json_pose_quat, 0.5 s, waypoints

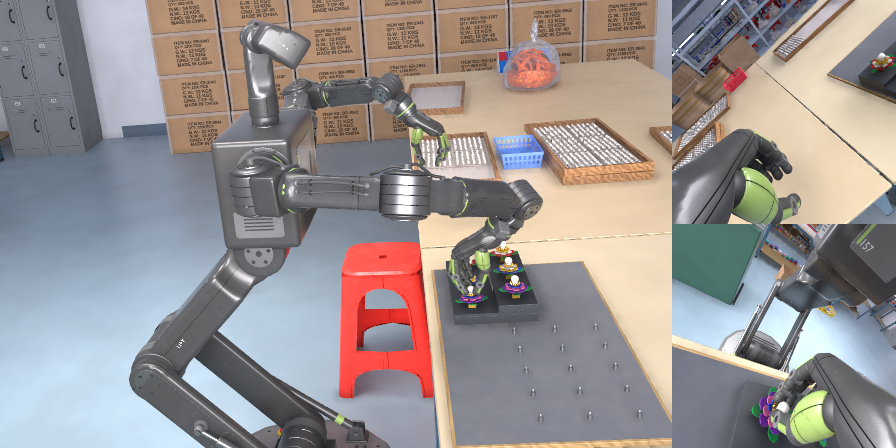R 451 -130 72, 0 -1 -100, -97 25 -1, 8, tips 16 37 124, 21 57 125, 4 61 125, -13 55 122, -28 57 109. L 356 383 201, -1 0 -100, -100 5 1, 25, tips 15 -27 125, 21 -66 125, 4 -67 125, -13 -67 122, -28 -69 109. Base. Camera 447 -1673 815, -16 92 -35, 99 14 -9
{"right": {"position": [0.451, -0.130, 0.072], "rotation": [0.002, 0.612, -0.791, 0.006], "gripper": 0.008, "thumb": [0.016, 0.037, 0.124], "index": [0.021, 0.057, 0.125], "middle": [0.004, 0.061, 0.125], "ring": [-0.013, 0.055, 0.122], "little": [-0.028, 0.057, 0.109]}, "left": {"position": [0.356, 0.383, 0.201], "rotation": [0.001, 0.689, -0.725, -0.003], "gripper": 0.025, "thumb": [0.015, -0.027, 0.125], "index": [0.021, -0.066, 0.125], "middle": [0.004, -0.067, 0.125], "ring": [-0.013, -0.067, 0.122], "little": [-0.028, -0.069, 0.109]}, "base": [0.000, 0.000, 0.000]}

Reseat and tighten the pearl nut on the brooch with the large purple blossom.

{"right": {"position": [0.450, -0.130, 0.071], "rotation": [0.001, 0.190, -0.982, 0.003], "gripper": 0.000, "thumb": [0.016, 0.039, 0.123], "index": [0.021, 0.056, 0.125], "middle": [0.004, 0.058, 0.124], "ring": [-0.013, 0.054, 0.122]}, "left": {"position": [0.356, 0.383, 0.202]}}
